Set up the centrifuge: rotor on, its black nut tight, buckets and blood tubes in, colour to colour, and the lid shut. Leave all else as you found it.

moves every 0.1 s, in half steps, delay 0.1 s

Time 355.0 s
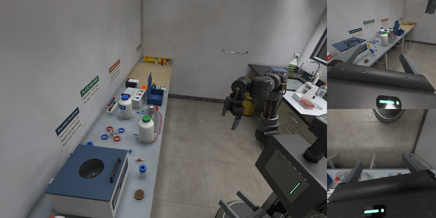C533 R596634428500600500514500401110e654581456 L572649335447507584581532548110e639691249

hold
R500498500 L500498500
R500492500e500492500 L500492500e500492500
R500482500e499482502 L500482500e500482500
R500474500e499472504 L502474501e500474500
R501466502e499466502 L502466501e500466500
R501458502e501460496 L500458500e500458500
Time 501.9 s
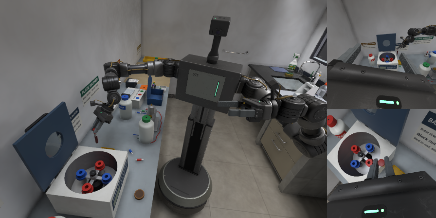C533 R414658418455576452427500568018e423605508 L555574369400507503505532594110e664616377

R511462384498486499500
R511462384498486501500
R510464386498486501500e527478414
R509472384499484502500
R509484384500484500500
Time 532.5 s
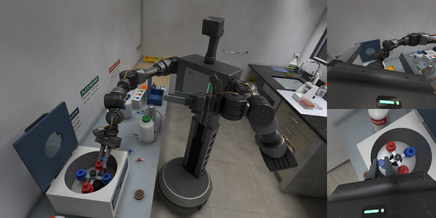C533 R438671380478581446407500538018e456608479 L511574386407507536536532588110e615616357

hold
hold
hold
hold
R498514499
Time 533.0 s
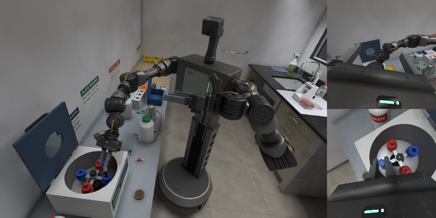C533 R438673380478581445407500537018e455609479 L511574386407507536536532587110e615616357

R498530501
R499546504
R499556502
R500564500
R500570500
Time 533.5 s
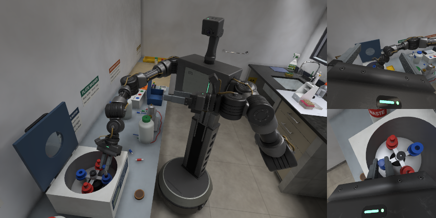C533 R438682380478581445407500537018e456614479 L511574386407507536536532587110e615616357

R502566501
R502556501
R499532502
hold
hold
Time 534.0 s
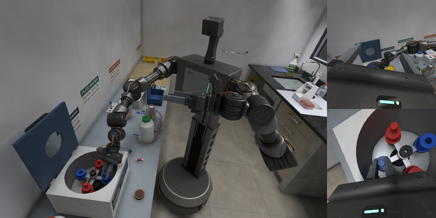C533 R438695380478581445407500537018e460622478 L511574386407507536536532587110e615616357

hold
hold
hold
hold
R500500500500500500512
hold
